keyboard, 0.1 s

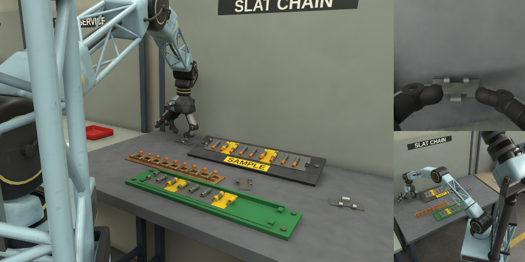R -62 354 1237, -6 100 6, -72 -8 68, 42, tips 0 -34 157, 30 125 157, 0 32 160, -30 124 157. Camera 394, 1 26 96, 100 -2 0

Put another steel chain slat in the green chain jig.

> f2
